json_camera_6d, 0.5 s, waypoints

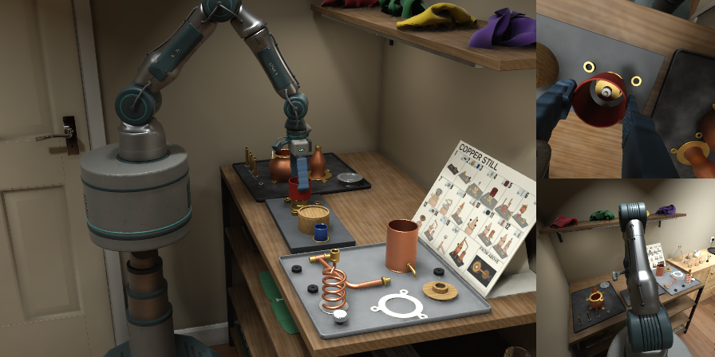R 93 7 1995, 3 93 37, -21 -35 91, 71. Base. Camera 825, -2 -93 -36
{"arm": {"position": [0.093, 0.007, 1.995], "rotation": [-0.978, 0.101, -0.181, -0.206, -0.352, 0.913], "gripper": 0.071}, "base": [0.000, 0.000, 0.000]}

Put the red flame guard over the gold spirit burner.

{"arm": {"position": [0.094, 0.033, 2.005], "rotation": [-0.978, 0.102, -0.181, -0.206, -0.352, 0.913], "gripper": 0.064}, "base": [0.000, 0.000, 0.000]}
